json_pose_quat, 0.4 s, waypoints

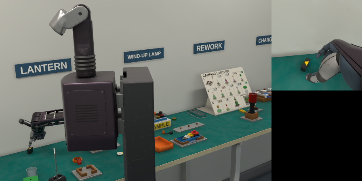R 430 -605 71, 42 -4 -91, -12 -99 -1, 31, tips 13 9 105, 13 69 105, 5 37 62, -8 34 55, -17 33 50. Base. Camera -73 984 737, -3 -97 -25, -100 4 -3
{"arm": {"position": [0.430, -0.605, 0.071], "rotation": [0.008, 0.975, -0.057, 0.214], "gripper": 0.031, "thumb": [0.013, 0.009, 0.105], "index": [0.013, 0.069, 0.105], "middle": [0.005, 0.037, 0.062], "ring": [-0.008, 0.034, 0.055], "little": [-0.017, 0.033, 0.050]}, "base": [0.000, 0.000, 0.000]}

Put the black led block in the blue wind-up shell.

{"arm": {"position": [0.429, -0.607, 0.059], "rotation": [0.017, 0.974, -0.076, 0.214], "thumb": [0.013, 0.010, 0.105]}}
